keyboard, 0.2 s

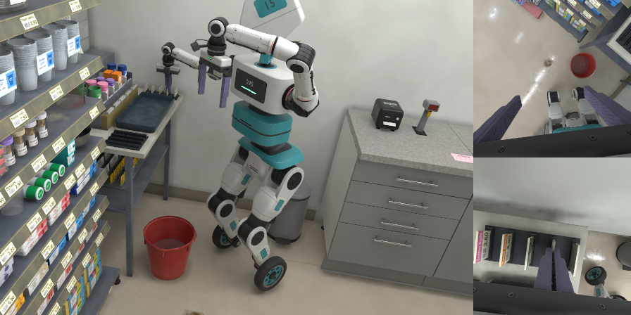R -303 909 2344, 2 99 14, 99 0 -12, 3. L -25 571 1444, 0 100 0, -62 0 78, 128. Base. Camera 952, 6 49 87, 99 -12 0

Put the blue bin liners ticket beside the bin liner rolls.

R> a7 r24 s5 x3
